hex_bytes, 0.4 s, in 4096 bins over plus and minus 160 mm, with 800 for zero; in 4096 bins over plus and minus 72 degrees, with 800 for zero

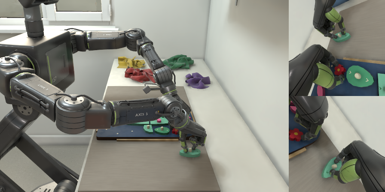R 170 592 817, 0 100 0, 91 0 42, 8, tips 15 30 125, 15 63 126, 7 44 74, -10 40 66, -21 39 60. L 131 590 940, -1 100 1, -64 -1 77, 14, tips 15 -26 125, 15 -66 125, 7 -45 63, -10 -43 56, -22 -42 51. Base. Camera 1433, 0 43 90, 100 -1 0

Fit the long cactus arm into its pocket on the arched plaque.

8017FB7FE800800800FF17FF8478018077CB8008008008008008008008008008008028057ED800800800CB97FA8A381A7EE763818800800800800800800800800800800800800
